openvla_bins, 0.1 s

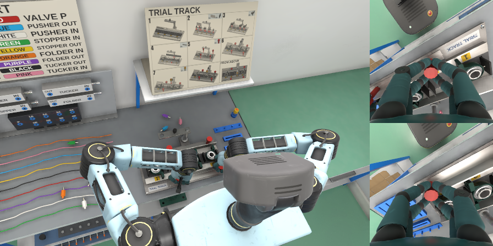R 162 196 1147, -17 46 87, -97 -26 -5, 1, tips 19 -8 131, 19 9 131, -19 10 131, -19 -11 131. L -27 234 1090, -17 46 87, -96 -27 -5, 0, tips 18 8 131, 19 -8 132, -19 -12 132, -19 10 132. Base. Camera 1107, 15 -52 -84

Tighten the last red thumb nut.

128 128 128 123 143 156 1 128 129 127 128 126 127 128 126 127 128 132 127 128 128 128 123 143 157 0 128 124 125 128 134 123 128 138 124 128 120 124 128 128 128
